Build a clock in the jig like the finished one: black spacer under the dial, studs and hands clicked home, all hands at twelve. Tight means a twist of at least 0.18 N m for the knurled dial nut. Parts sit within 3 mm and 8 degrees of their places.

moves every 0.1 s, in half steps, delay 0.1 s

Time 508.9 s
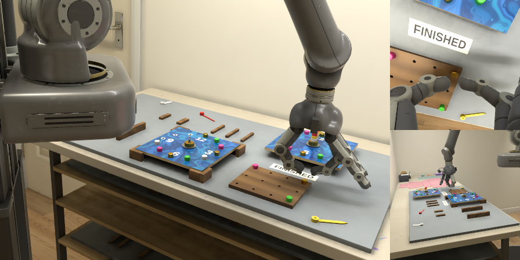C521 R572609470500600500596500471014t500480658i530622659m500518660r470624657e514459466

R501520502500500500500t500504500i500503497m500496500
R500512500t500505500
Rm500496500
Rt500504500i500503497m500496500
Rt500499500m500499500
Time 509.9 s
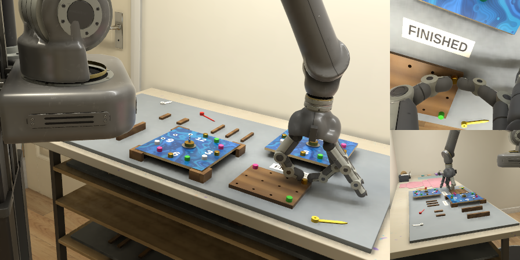C521 R572612471500600500596500471007t500483658i530617664m500513660r470621660e516462467

R496468501i500503498r500495504
R482460510r500498501
R463452522500496500500
R437448534500476500500
R419450542498456501500
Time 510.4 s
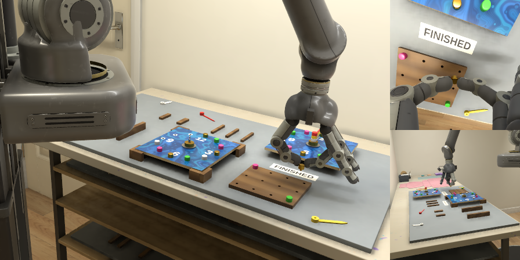C521 R568603473500600500596500472007t500484658i530616665m500513660r470612668e509454466

R408466548499440503500
R402486554499430503500
R402498554500422500500
R402500554500416500500
R401498552499412503500
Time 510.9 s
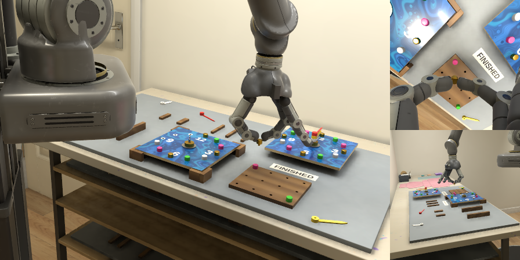C521 R540595488501600500592499539007t500484658i530617664m500513660r470611668e491441465

R401500552499412503500
R404500553501412502500
R402500554501414502500
R401500552501418502500
R402502554500424500500e463498522
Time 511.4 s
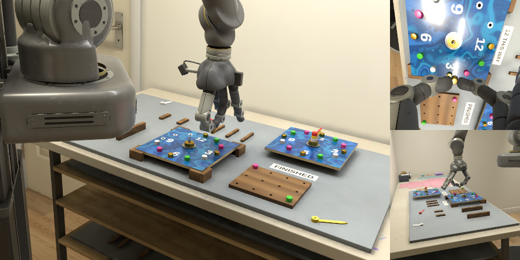C521 R515595501500600500539500592007t500484658i530617664m500513660r470611668e484439466

R402510554500432500500e464504532
R407518550501444502500e472512536
R425522540501464502500e479516534
R446522529500482500500
R471518513501492502500
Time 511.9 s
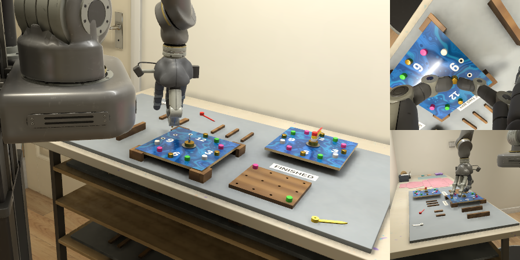C521 R488599516500600499479501598007t500484658i530617664m500513660r470611668e474441476

R490512503
R502506499
hold
hold
hold
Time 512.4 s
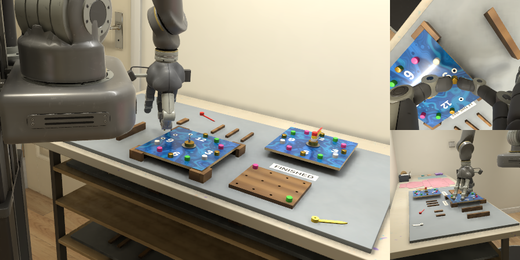C521 R485601517500600500477500597007t500484658i530617664m500513660r470611668e475442477

hold
hold
R497516499
R494530495
R495532497
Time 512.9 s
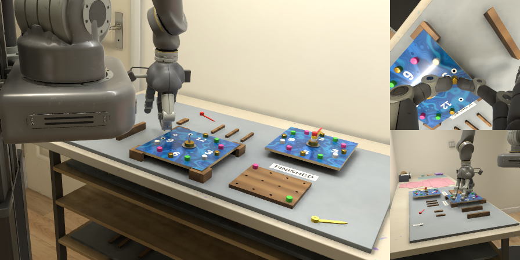C521 R485603517500600500477500597007t500484658i530617664m500513660r470611668e475443478

R497526499
hold
R500504500
R500500500
hold
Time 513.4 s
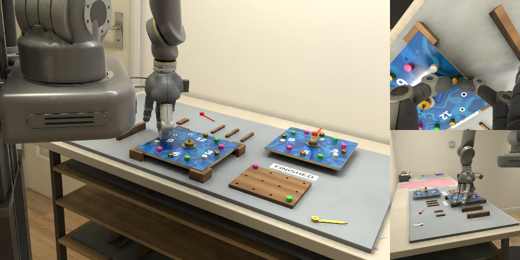C521 R484608516500600500477500597007t500484658i530617664m500513660r470611668e476447483

Rt500504498m500494496
R500502500t500510494m500484490
R500506500t500517490i500498501m500473482r500504497
R500516500t500521486i500496503m500468476r500502499
R500524500i500495504r500499500
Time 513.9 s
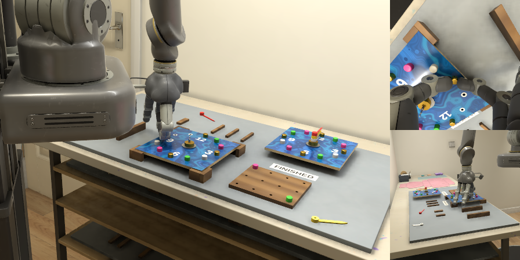C521 R484608516500600500477500597006t500484658i530616665m500513660r470611668e476447483

R500524500i500497502r500498501
Ri500498501r500497502
R500522500500500500500i500498501r500493504
Ri500497502m500468478
Ri500495503r500495503
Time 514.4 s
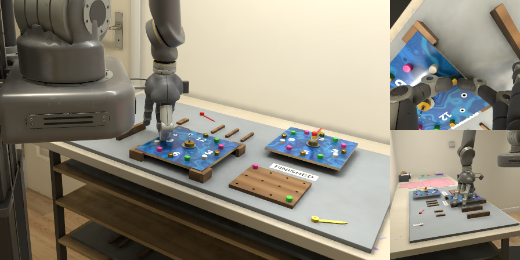C521 R485609516500600500477500597007t500484657i530608670m500514659r470606671e476447483

Rt500516490i500496502m500474484r500498501
R500512500t500506497i500500499m500490496r500501499
R500502500t500499500i500504498m500500501r500502499
R499492498t500498500m500502500
R499482498t500497500m500503500r500502499
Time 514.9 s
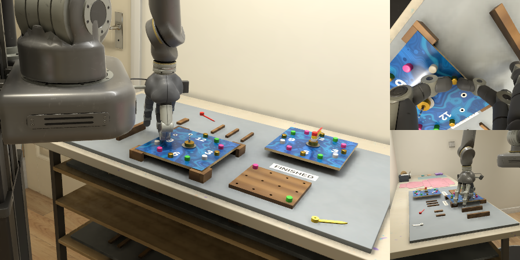C521 R485609517500600500477500597007t500483657i530606671m500513659r470604672e476447483

R500470500i500500499m500504500r500502499
R503466497i500505496r500510493
R521472481500504500500i500511492r500513491
R542478460500512500500r500512491
R564482442500522500500r500510492
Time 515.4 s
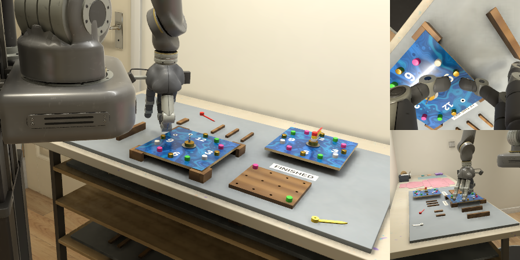C521 R486602515500600500479500598013t500481657i530609670m500517659r470613667e476442476

R577486430498532501500t500499501i500505496m500501501r500507494
R584492426498540501500i500505496
R584498426500546500500i500505496r500503497
R585500423500550500500i500505496
R583500424499552498500i500505496
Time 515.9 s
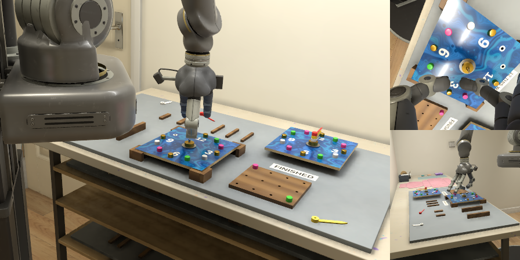C521 R507599496500600500511500599015t500480658i530620661m500518660r470623658e485438464

R583500424499554498500
R583500424498554501500
R583502424498554501500i500502498
R584502426499552498500
R583502424499548498500
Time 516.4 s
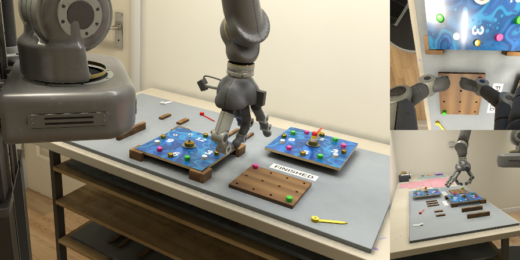C521 R531599475499600500559500580015t500480658i530623659m500518660r470624657e496439454

R581504424499544498500i500503497
R580516427499538498500
R575526432500532500500e552532486
R560532445500520500500e549534489
R542530462499508498500e538528488
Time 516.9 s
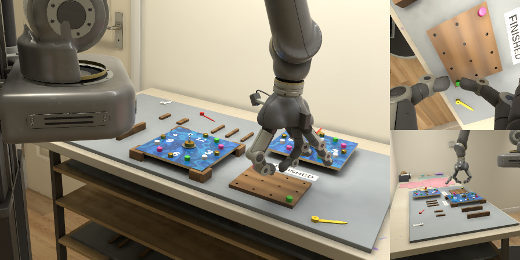C521 R553602454500600500587500550015t500480658i530622659m500518660r470624657e509445447

R521522481e523518493
R505512494e510510499
R500506500e503504501
Re501502502
hold
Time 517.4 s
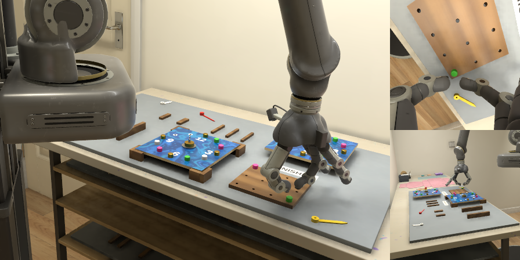C521 R559607449500600500588500547015t500480658i530622659m500518660r470624657e515450445

hold
R499512503
R497524503
R499526503
R500520500t500504500i500503498m500495500
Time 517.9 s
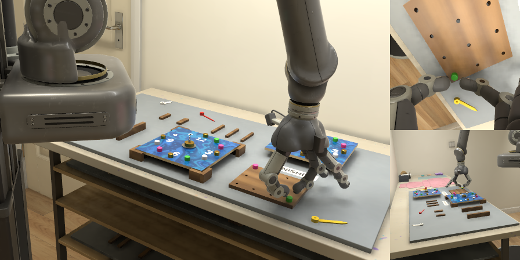C521 R559611449500600500588500547015t500480658i530622659m500518660r470624657e517452446

Rt500505500
R500502500t500505500m500495500
Rt500504500m500494500
Rt500499500m500499500
Rt500501499i500497502m500497498r500497502
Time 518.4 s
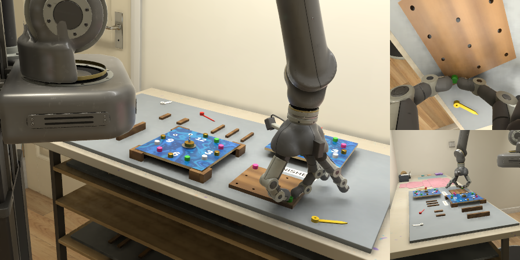C521 R559613449500600500588500547007t500483659i530624657m500513661r470624657e518453446

Rt500501498i500494505r500495505
R498494501t500503498i500494505m500496498r500494505
R500486500i500495504r500494505
R500476500i500494505r500494505
R495470504i500494505r500493505
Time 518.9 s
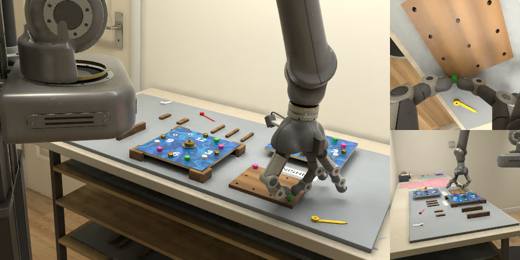C521 R559611450500600500588500547007t500483658i530618662m500513660r470617663e518452446

R478470524500496500500
R459472549501490502500i500495503r500497502
R439468572501482502500i500497502r500498501
R426464586498476501500
R419468590498474501500
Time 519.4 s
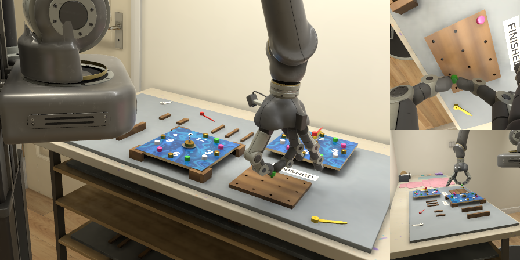C521 R546601464500600500581500558006t500483658i530611668m500513660r470611668e503443452

R420476592500470500500
R420488592500468500500
R418496593501466502500
R417500595501466502500
R419500595500466500500
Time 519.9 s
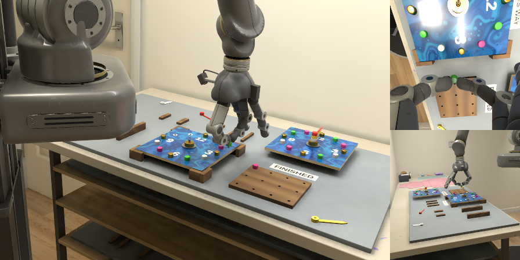C521 R525597488500600500562500578006t500483658i530611668m500513660r470610668e491439461

R418502593500468500500
R418506593501468502500
R420508592501472502500
R421510590503476501500
R434508575502482499500
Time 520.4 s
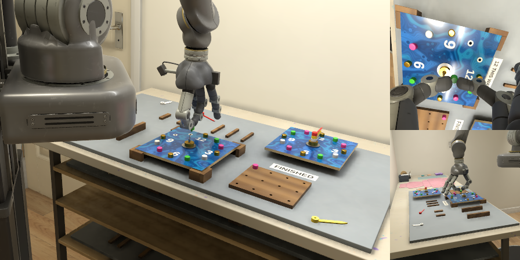C521 R502599514500600499537501593006t500483658i530611668m500513660r470610668e479442474

R450506555500488500500
R474508529
R494510508
R502506499503500501500
hold
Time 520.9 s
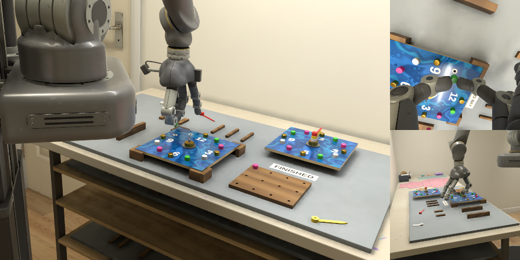C521 R493601524500600499529501596006t500483658i530611668m500513660r470610668e474445481

hold
hold
R503516501
R503532501
R501532502
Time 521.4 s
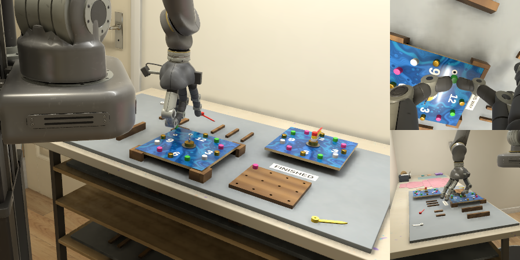C521 R493605524500600500529500596006t500483658i530611668m500513660r470610668e476447484

R500524500
R499512498
hold
R500500500
hold
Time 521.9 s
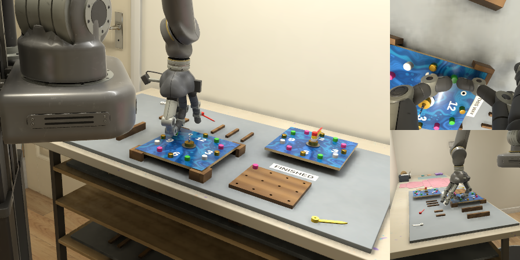C521 R493608524500600500529500596006t500483658i530611668m500513660r470610668e477450486

Rt500504498i500501499m500493497r500501499
R500502500t500511494i500500499m500483490r500501500
R500506500t500518489i500497502m500473481r500497502
R500516500t500520487i500493504m500470478r500493505
R500526500t500521486i500493504m500469477
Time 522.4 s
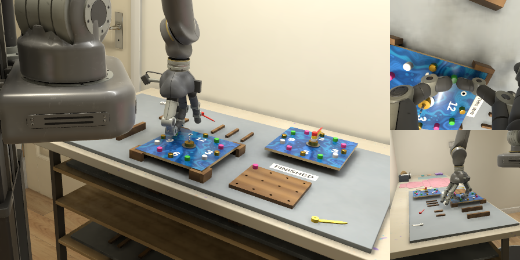C521 R493608524500600500529500596006t500483658i530610668m500512660r470610668e477450486

R500526500i500492505r500493504
Ri500493504m500468477
Rt500522486i500493504m500467476r500496502
Ri500494503r500495502
R500522500t500517490i500497501m500474483r500496502
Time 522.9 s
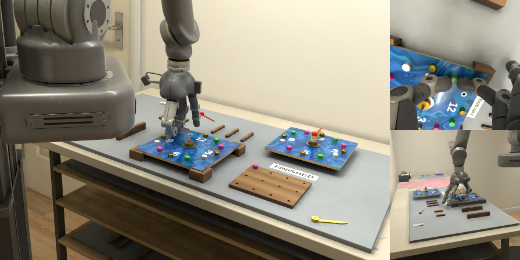C521 R493609524500600500529500596007t500483657i530599675m500513659r470601673e477450486

R500512500t500506497i500501499m500490495r500501500
R500502500t500499500i500504498m500500501r500503499
R500492500t500498500m500502500
R499482498t500496500m500504500
R499470498
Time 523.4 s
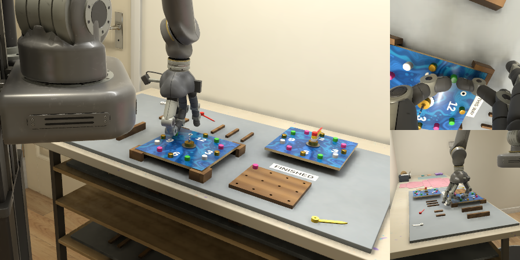C521 R493608524500600500529500596008t500482657i530600674m500513660r470601674e477450486

R503466497500502500500t500499500i500512493m500504500r500512493
R524474484500512500500i500518489r500515490
R550482465500524500500i500518488r500513491
R574486448500542500500i500513490r500506495
R587484437500560500500i500508493r500506495
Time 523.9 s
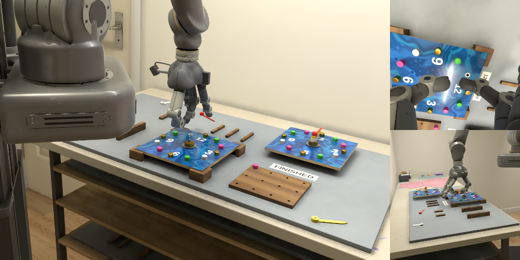C521 R501601519500600500542500591014t500480657i530617663m500517660r470612668e477445479

R590488434500572500500e526494477
R592496433500576500500i500503497r500508494e527500485
R592504433500578500500r500506495
R592510433500578500500r500506495
R590520434500570500500r500506495
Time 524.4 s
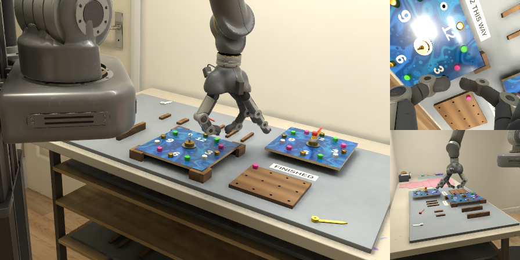C521 R526599501500600500591500540014t500480657i530624657m500518660r470617664e486443473

R586528440499560498500r500507494
R570528451499544498500
R549524464499528498500
R525518480499514498500r500502498
R507512496
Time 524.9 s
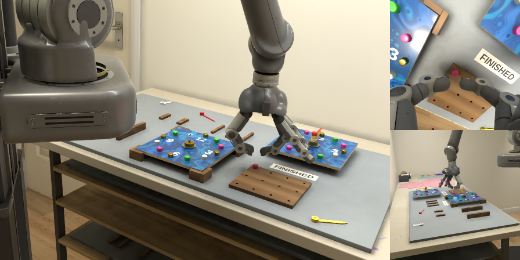C521 R546607487500600500600500496014t500480657i530624657m500518660r470623659e500451472

R501506502
hold
Rr500503497
hold
R498502501
R496512501501500502500
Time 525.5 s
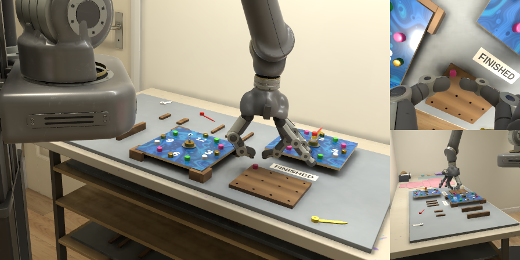C521 R546607487501600500600499496014t500480657i530624657m500518660r470623659e500452472

R494524500
R497526499
R500520500t500504500m500496500r500502498
R498510501t500505500
Rm500496500
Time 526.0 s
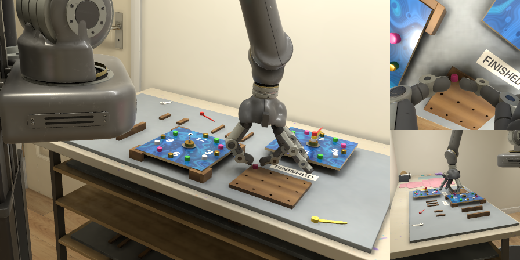C521 R545613487500600500600500497013t500481657i530624657m500517660r470622659e503455474

Rt500504500m500496500
R502500499t500500501m500499500
Rt500500499i500498502m500498499r500502498
R500500500i500497503r500499501
R500494500t500502499i500495504m500497499r500498502
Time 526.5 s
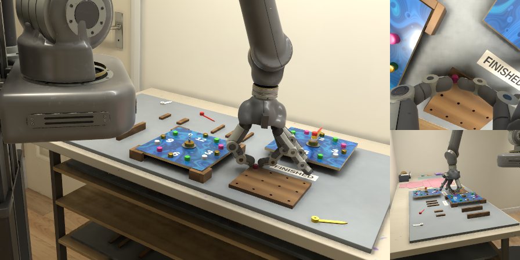C521 R545613487500600500600500497007t500484658i530624657m500514660r470621660e504455474

R500486500i500494505r500498502
R500476500i500493505r500498502
R496468501500498500500i500495504
R487464512500496500500i500495504r500498501
R474462525500490500500i500496503
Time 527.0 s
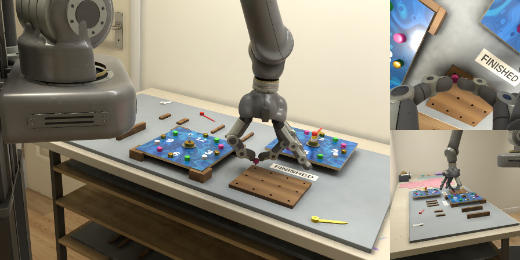C521 R544607487500600501600500498007t500484658i530615664m500514660r470617663e499450472

R454472546500478500500i500496503r500498501
R434486563498466501500i500497502r500495503
R424494572498458501500
R423496575500452500500
R424496572501450502500
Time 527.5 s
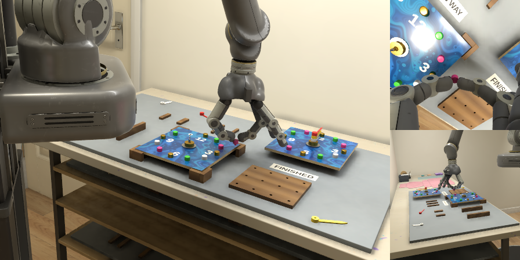C521 R530602501500600500598500522007t500484658i530611667m500514660r470613666e489447475

R424494572501452502500
R424494572500454500500
R427496569500460500500
R440498555500472500500
R458498540501484502500
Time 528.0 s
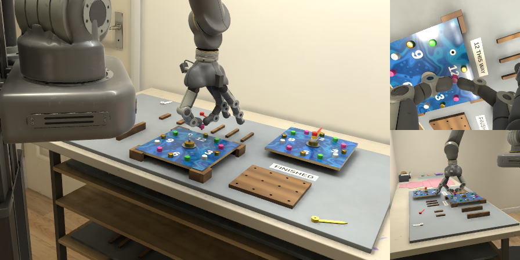C521 R509600521500600500578500562007t500484658i530611667m500514660r470612667e478446481

R477504522501492502500
R495508506
hold
hold
R499500498
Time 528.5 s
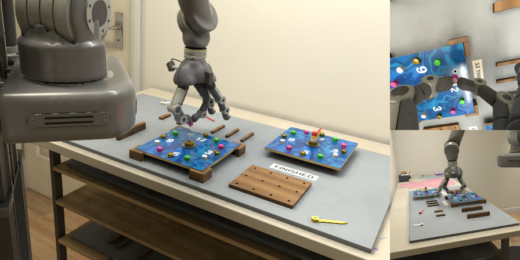C521 R503601526499600500573501569007t500484658i530611667m500514660r470611667e475448484

hold
R500504500
R500518500
R503530501
R503532501
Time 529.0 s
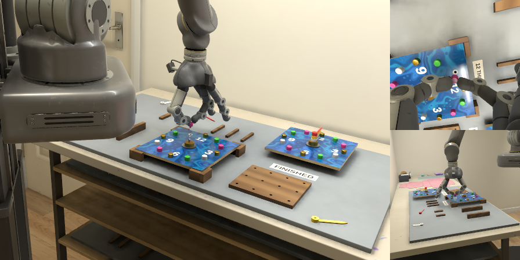C521 R503604526499600500573501568007t500484658i530611667m500514660r470611667e477450486

R500524500
R499512498
R499504498
hold
hold
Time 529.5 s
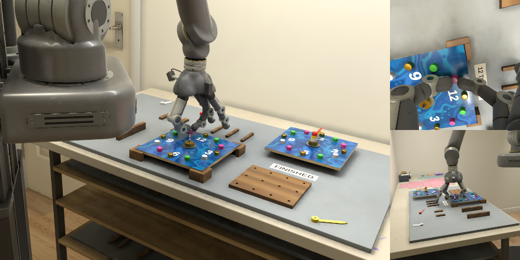C521 R504608526499600500573501568007t500484658i530611667m500514660r470611667e478452488

R500504500t500506496m500489494
R500508500t500513492i500499501m500479487r500498502
R500516500t500520486i500494504m500469477r500494504
R499526498t500521486i500492505m500468477r500492505
R500526500i500492505r500492505
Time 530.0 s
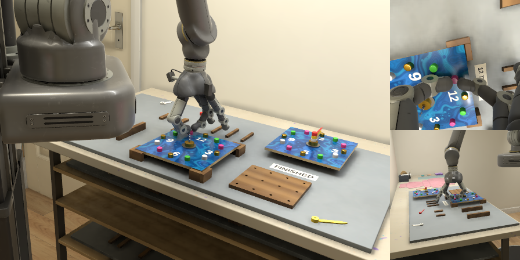C521 R504609526499600500573500568007t500484657i530608669m500514659r470608669e478452488

Ri500492504r500492505
Ri500493503r500493504
Ri500494503
R499522498t500516491m500474485r500498501
R499512498t500506497i500501500m500490496r500502499
